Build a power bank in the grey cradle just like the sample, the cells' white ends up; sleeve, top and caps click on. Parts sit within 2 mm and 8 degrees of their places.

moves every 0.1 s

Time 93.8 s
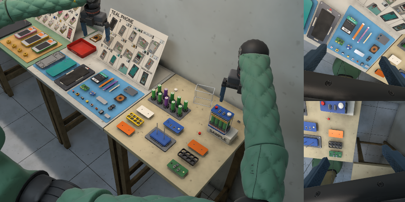C545 R575692432500600500593500462110e548655309 L435702554500600500593500462110e314665519

R498498499 L498499499
R496497500500501500500
R494494501500502500490
R486503504500505500500
R476520507500509500500 L499498499
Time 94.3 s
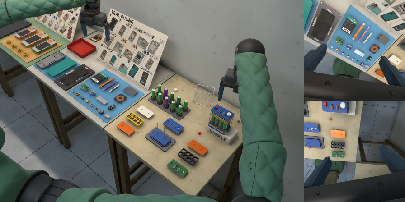C545 R571694434500600500590500457100e548653310 L435702554500600500593500462110e314665519

R469534510500512499500
R467538512500513499500
R468539511500512500500
R469543510501511501500
R474545508501509501500
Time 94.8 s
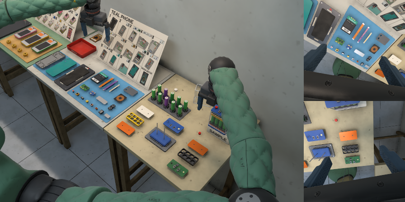C545 R555716441500600500579500438100e549653313 L435702554500600500593500462110e314665519

R479547506501508500500
R483550505500506500500
R488550503500504500500
R492551501501503500500
R495552500
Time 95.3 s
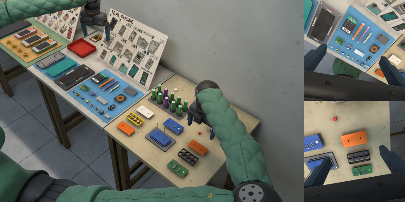C545 R549745443500600500573500431100e553658319 L435702554500600500593500462110e314665519

R498550499
R498548499500500500500
R498538499
R499524499 L498499500
R499512499
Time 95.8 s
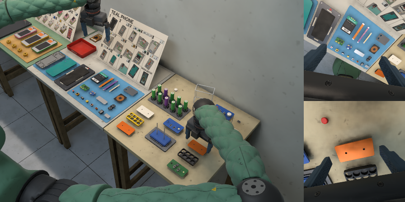C545 R549766443500600500573500431100e556664325 L435702554500600500593500462110e314665519

hold
hold
hold
hold
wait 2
R499496498
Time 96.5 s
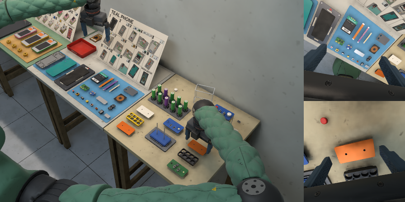C545 R549766443500600500573500431100e556664325 L435702554500600500593500462110e314665519

hold
hold
hold
R499502499
R500506499
R501508499500499500500
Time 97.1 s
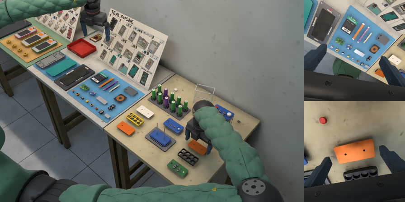C545 R549767443500600500573500431100e556665325 L435702554500600500593500462110e314665519

R500508499
R499504499
hold
hold
R499498499500500500476
hold
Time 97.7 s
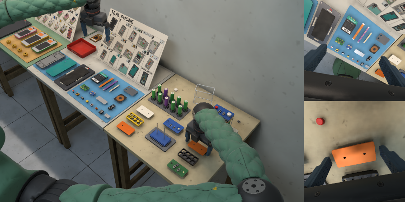C545 R549770443500600500573500432100e557665326 L435702554500600500593500462110e314665519

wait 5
R499498499500500500504
hold
hold
hold
hold
R499491499
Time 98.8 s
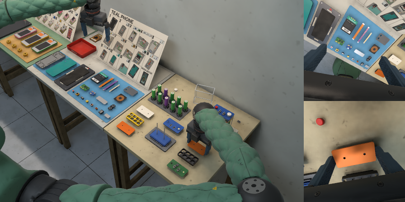C545 R549770443500600500573500432083e557665326 L435702554500600500593500462110e314665519

R499483499
R496470500
R491460501
R482456505
R472461508
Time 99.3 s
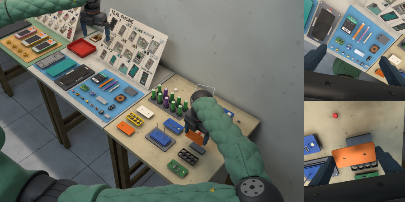C545 R544752445500600500573500432083e554660323 L435702554500600500593500462110e314665519

R461471512500500500500
R455482513
R451489515
R450493515
R452495514
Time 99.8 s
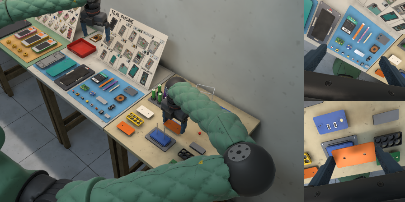C545 R520745453500600500573499432083e549645336 L435702554500600500593500462110e314665519

R457496513
R469499509
R483502504
R493502501
hold
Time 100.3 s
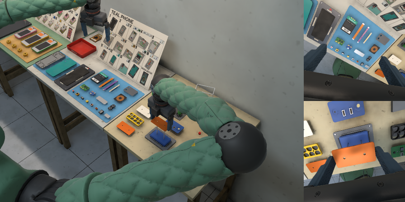C545 R509746457500600500573500432083e546639346 L435702554500600500593500462110e314665519

hold
hold
R498502499
R498506498
R499509498
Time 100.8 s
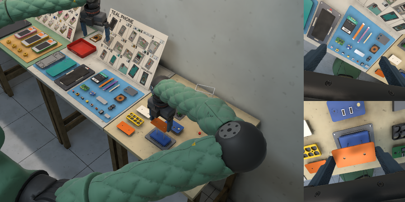C545 R509748456500600500573500432083e546639347 L435702554500600500593500462110e314665519

R499511499
R499520499
R499528499
R499532499
R499531499
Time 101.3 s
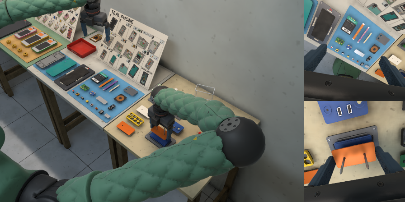C545 R509762456500600500573500432083e548642353 L435702554500600500593500462110e314665519

R499524499
R499512500
R499504499
hold
hold
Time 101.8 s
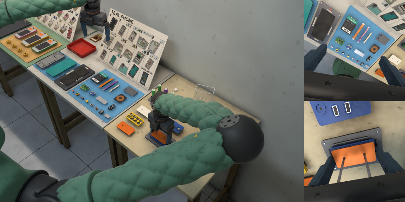C545 R509768456500600500573500432083e549644356 L435702554500600500593500462110e314665519

hold
R499498500500500500513
hold
hold
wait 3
R499492499
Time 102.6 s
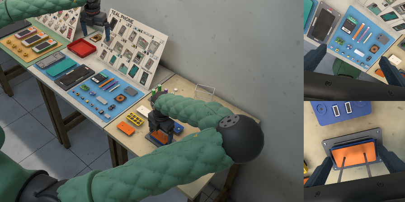C545 R509768456500600500573500432096e549644356 L435702554500600500593500462110e314665519

R499483499
R499468499
R499457498
R504451495
R511453489500500500504
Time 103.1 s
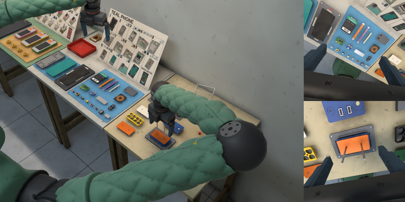C545 R510751455500600500573500432096e547641347 L435702554500600500593500462110e314665519

R523468479
R533487469
R538501465
R538508464
R535517467
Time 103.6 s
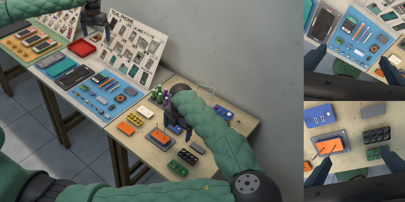C545 R527744440499600501573502432100e551655320 L435702554500600500593500462110e314665519

R530526470499500498500
R522535478
R513540486
R506533493
R502520496
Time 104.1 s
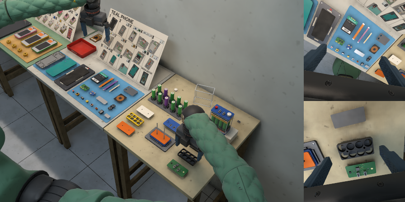C545 R537762431500600500573500432100e555670311 L435702554500600500593500462110e314666519

R500508498
R498502498
hold
hold
R500503499
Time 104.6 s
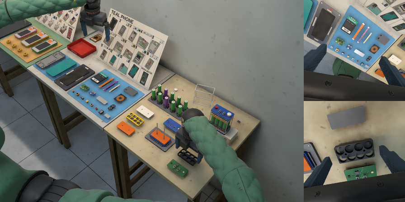C545 R537765430500600500573500432100e555671311 L435702554500600500593500462110e314665519

R500508498
R499509498
R499508499
R499504499
hold
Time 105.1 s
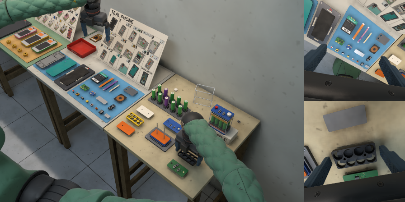C545 R537770430500600500573500432100e556672312 L435702554500600500593500462110e314665519

hold
R499498498500500500476
hold
R499498499
hold
hold
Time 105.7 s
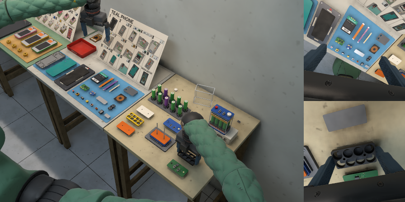C545 R537770430500600500573500432083e556672312 L435702554500600500593500462110e314665519

hold
R499492498
R499484499500500500504
R497471500
R494461503
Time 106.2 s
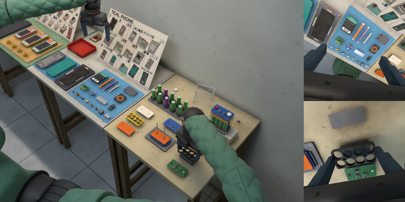C545 R536761431500600500573500432083e555670311 L435702554500600500593500462110e314665519

R487457509
R480459516
R473468524
R467478529
R463485532
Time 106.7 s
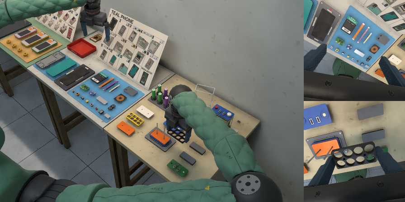C545 R524745443501600499573499432083e551654323 L435702554500600500593500462110e314666519

R462490532
R465494529
R468496527
R478502517501501501500
R490507507
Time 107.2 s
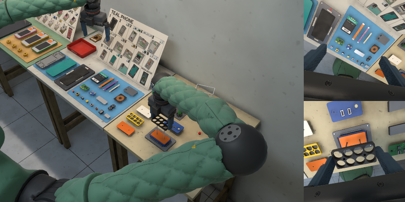C545 R509744456500600499573499431083e546639345 L435702554500600500593500462110e314665519

R498506501
hold
hold
R498498499
hold
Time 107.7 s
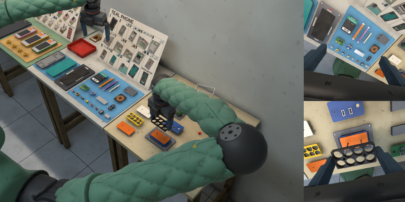C545 R509746456500600500573500431083e546640346 L435702554500600500593500462110e314665519

hold
R499502499
R498506499500499500500
R498509499
R499511499
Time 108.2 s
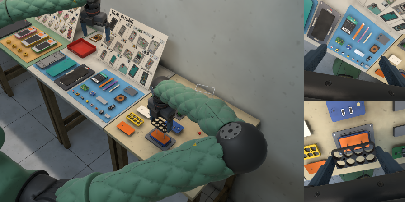C545 R509749456500600500573500432083e547640347 L435702554500600500593500462110e314665519

R499519499
R499527499
R499531499
R499530499
R499522499
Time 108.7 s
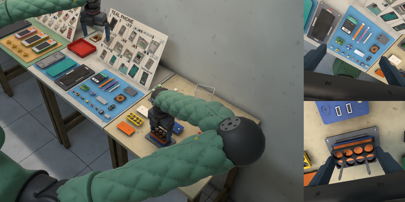C545 R509764456500600499573500432083e548644354 L435702554500600500593500462110e314665519

R499513499
hold
R499499499
hold
hold
R499498500500500500513
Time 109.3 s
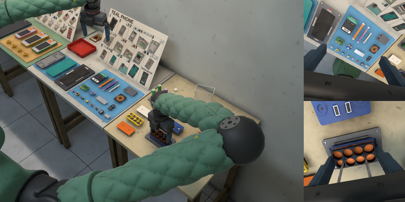C545 R509767456500600500573500432083e549645356 L435702554500600500593500462110e314665519

hold
hold
hold
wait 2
R500492500
R502485503
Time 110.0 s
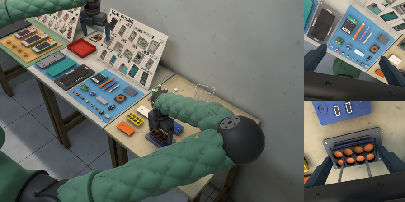C545 R509766456500600500573500432096e549645355 L435702554500600500593500462110e314665519

R509482515
R517482528500500499460
R523484537500500499460
R526485542500500500460
R527486543501500500460
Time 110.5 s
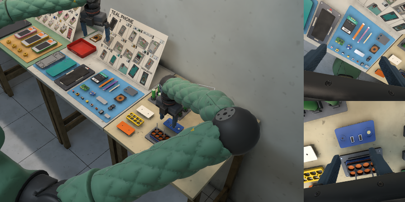C545 R519758472500600499573500432056e547643363 L435702554500600500593500462110e314665519

R527487541
R526487539
R523488536
R516494525
R508499515
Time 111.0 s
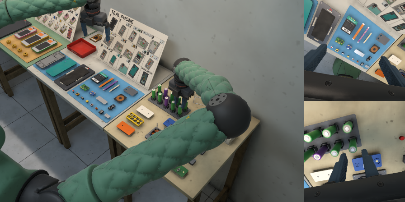C545 R532753491500600500573500432031e545644375 L435702554500600500593500462110e314665519

R503501505
hold
hold
hold
R499502499
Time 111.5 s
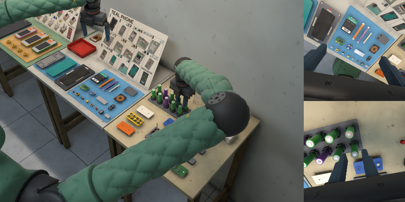C545 R533753493500600501573500432031e545645377 L435702554500600500593500462110e314665519

R499506499
R499507499
R498506499
R498503499
R499500499500501500500
